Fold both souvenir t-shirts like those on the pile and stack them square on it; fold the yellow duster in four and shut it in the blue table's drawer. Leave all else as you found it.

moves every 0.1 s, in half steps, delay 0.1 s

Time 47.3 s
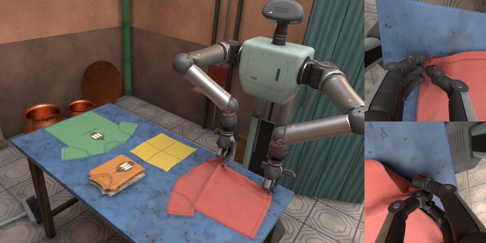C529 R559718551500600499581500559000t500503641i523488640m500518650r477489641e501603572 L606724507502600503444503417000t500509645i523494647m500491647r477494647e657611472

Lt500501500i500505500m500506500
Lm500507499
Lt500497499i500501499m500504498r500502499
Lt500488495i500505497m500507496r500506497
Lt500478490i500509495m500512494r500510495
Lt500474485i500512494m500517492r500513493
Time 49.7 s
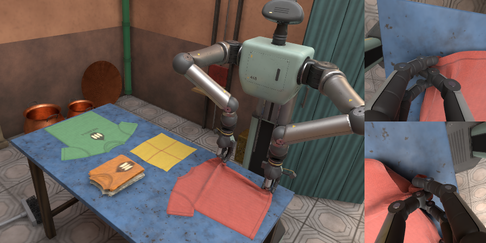C529 R559717550500600499581500559000t500503641i523488640m500518650r477489641e501603572 L606723507502600502444503417000t500496642i523512640m500487650r477513640e657611472

R495484496 L501482497498500501500t500484489
R495484496 L501482497497500502500
R496484498e502482499 L502484499e500488500
R498486497 L502484499e500488500
R498486497 L502486499498500501500e503492501
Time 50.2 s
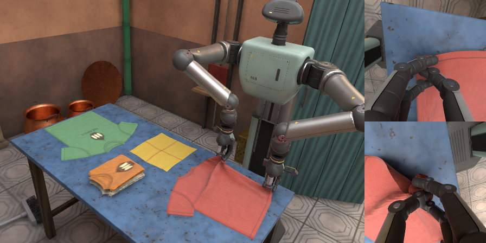C529 R557713549500600499581501559000t500503641i523488640m500518650r477489641e500599573 L607719506500600501444501417000t500496642i523512640m500487650r477513640e659608472

R497490499 L500490500e502492499
R498494501 L500494500
Lt500510503i500484507m500509497r500483507
hold
Li500487505
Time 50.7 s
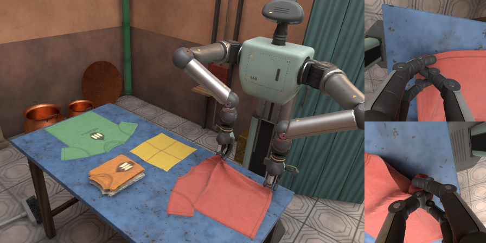C529 R557712548500600499581500559000t500503641i523488640m500518650r477489640e500597573 L607717505500600500445500417000t500500643i523505644m500488650r477505643e660607472

Lm500507497
hold
hold
hold
Lt500498499m500505498r500501500
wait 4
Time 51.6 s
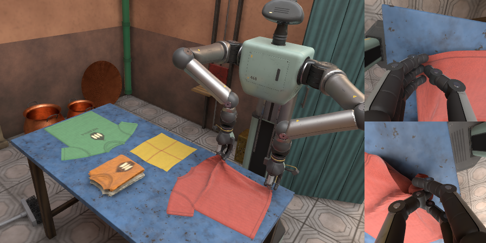C529 R557712548500600499581500559000t500503641i523488640m500518650r477489640e500597573 L607718505500600500444500417000t500506645i523496647m500492648r477497647e660607472

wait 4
Lr500499500
Lt500504500i500494500m500499498r500494500
L499500503t500514500i500485500m500491499r500485500
L498502501502500499500t500517500m500490499r500482500
Lt500516500i500485500m500486499r500484500
L498502501r500491500
L500502500502500499500m500494500
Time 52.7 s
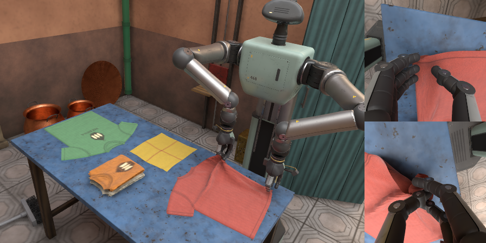C529 R557712548500600499581500559000t500503641i523488640m500518650r477489640e500597573 L606718505500600501444501417024t500522645i523480647m500480647r477479646e660607472

L500502500
hold
L499500503502500499500
L499500503
L498502501
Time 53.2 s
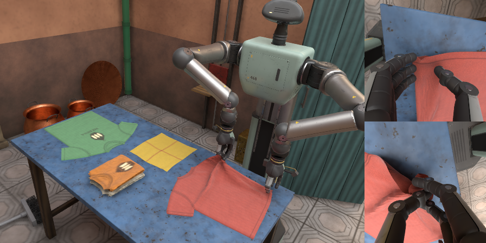C529 R557712548500600499581500559000t500503641i523488640m500518650r477489640e500597573 L606719505501600503445503417031t500525645i523476647m500476647r477476647e659607472

hold
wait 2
L498500504
L493502504
L490504507
L490508507
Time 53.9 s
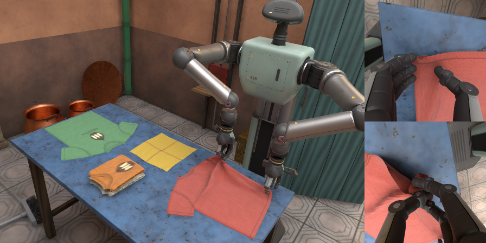C529 R557712548500600499581500559000t500503641i523488640m500518650r477489640e500597573 L606720505501600503445503417031t500526645i523476647m500476647r477476647e658608472

L492510505
L493510504
L497510502
L499510503
L502508503
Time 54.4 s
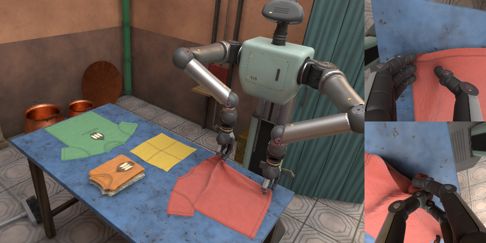C529 R557712548500600499581500559000t500503641i523488640m500518650r477489640e500597573 L603723505501600503445503417031t500526645i523476647m500476647r477476647e655610472

L501506502
L499504503
hold
hold
hold
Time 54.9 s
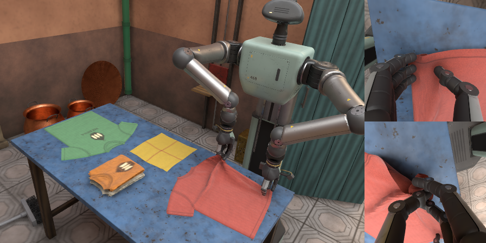C529 R557712548500600499581500559000t500503641i523488640m500518650r477489640e500597573 L603724505501600502445503417031t500525645i523476647m500476647r477476647e655611472

Lt500499500i500502500m500502500r500502500
Lt500496500i500505500m500505500r500505500
Lm500505500
Lt500496500i500505500m500505500r500505500
Lt500496501i500505500m500505500r500505500
Li500505500m500505500r500505500
Lt500496500i500505500m500505500r500505500
